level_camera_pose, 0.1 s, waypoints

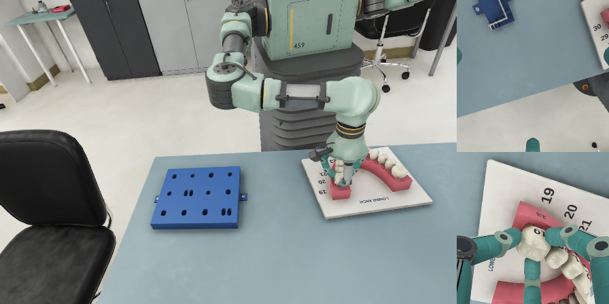R 225 552 493, 2 100 0, 14 0 99, 27, tips 0 -21 146, 19 11 146, -19 10 146. L 596 338 468, 0 100 0, -100 0 -9, 142, tips 0 82 147, 71 -41 147, -71 -41 147. Base. Camera 628, -9 65 75, 99 13 0
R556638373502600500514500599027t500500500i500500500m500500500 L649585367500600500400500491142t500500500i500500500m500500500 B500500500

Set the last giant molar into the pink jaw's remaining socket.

R556643373502600500514500599012t500529483i465480473m536481473 B501500501
